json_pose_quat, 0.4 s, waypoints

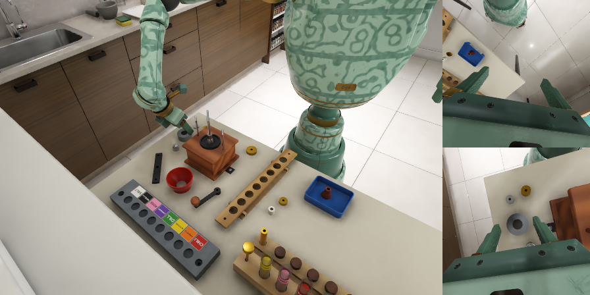R 211 -525 51, -37 24 -90, 54 84 0, 68. L 362 181 308, 0 1 -100, 0 100 1, 110. Base. Camera 917 -271 654, -71 -12 -70, -13 99 -4
{"right": {"position": [0.211, -0.525, 0.051], "rotation": [0.219, -0.274, -0.934, -0.066], "gripper": 0.068}, "left": {"position": [0.362, 0.181, 0.308], "rotation": [0.000, 0.000, -1.000, -0.003], "gripper": 0.110}, "base": [0.000, 0.000, 0.000]}

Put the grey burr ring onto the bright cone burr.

{"right": {"position": [0.212, -0.526, 0.023], "rotation": [0.216, -0.278, -0.934, -0.066]}}
